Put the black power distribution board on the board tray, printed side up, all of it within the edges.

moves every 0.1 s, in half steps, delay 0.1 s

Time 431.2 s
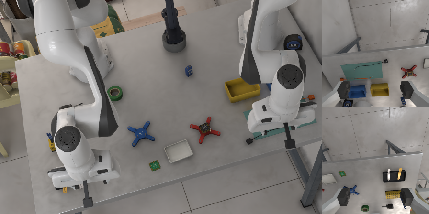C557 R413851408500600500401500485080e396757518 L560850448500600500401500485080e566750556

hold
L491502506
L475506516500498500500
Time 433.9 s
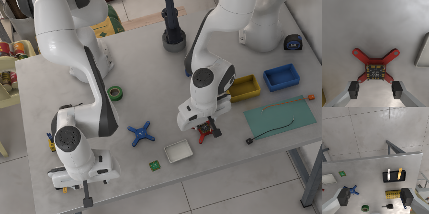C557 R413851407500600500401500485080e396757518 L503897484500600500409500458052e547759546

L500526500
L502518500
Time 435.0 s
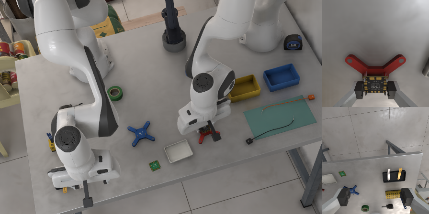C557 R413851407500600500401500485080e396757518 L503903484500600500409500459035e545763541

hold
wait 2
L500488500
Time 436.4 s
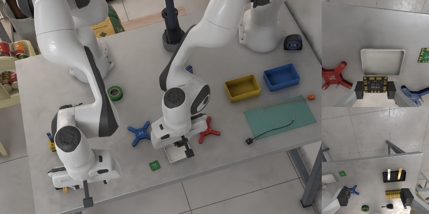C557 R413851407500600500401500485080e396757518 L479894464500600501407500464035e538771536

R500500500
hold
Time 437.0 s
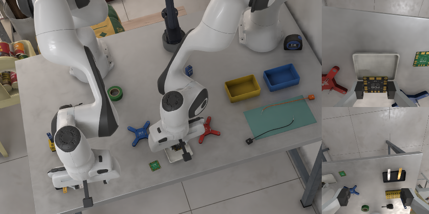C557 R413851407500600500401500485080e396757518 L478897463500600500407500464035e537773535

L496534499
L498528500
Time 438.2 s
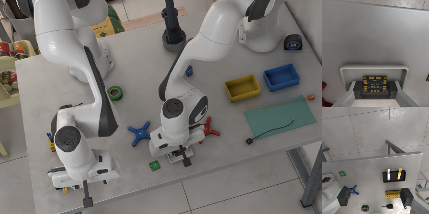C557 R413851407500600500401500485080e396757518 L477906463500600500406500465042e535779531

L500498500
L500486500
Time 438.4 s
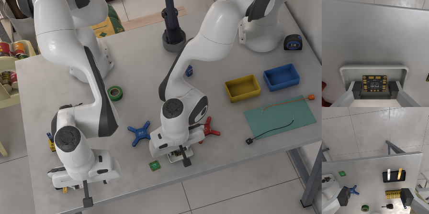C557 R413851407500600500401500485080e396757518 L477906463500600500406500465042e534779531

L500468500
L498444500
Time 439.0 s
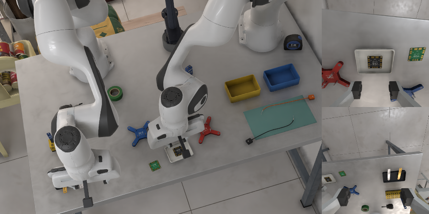C557 R413851407500600500401500485080e396757518 L477888463499600499406499465050e538770537

L500462500
L500484500
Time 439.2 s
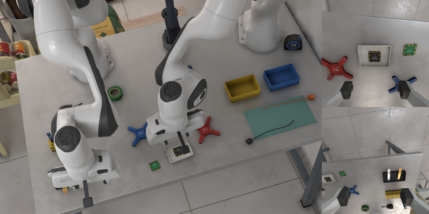C557 R413851407500600500401500485080e396757518 L477882463500600499406499465078e540767540

hold
hold
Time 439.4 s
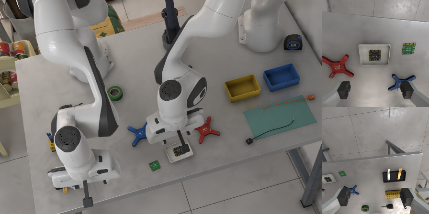C557 R413851407500600500401500485080e396757518 L477881463500600500406499465080e540766540

L500500500
hold
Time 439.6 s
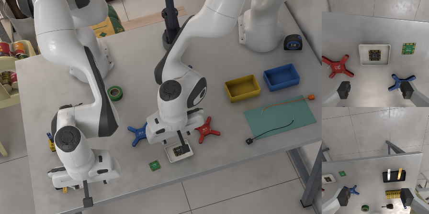C557 R413851407500600500401500485080e396757518 L477881463500600500406500465080e540766540

hold
hold
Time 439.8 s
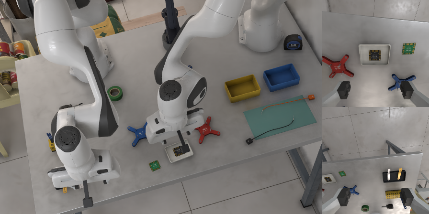C557 R413851407500600500401500485080e396757518 L477881463500600500406500465080e540766540

hold
hold
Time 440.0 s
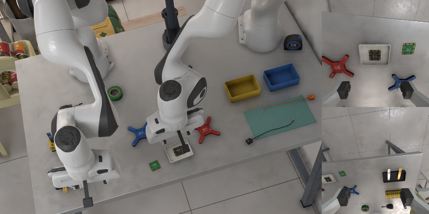C557 R413851407500600500401500485080e396757518 L477881463500600500406500465080e540766540

hold
hold
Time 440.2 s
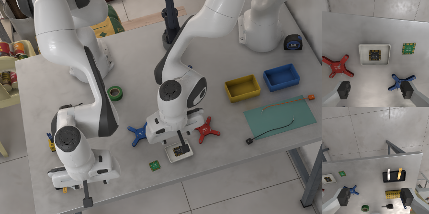C557 R413851407500600500401500485080e396757518 L477881463500600500406500465080e540766540

done
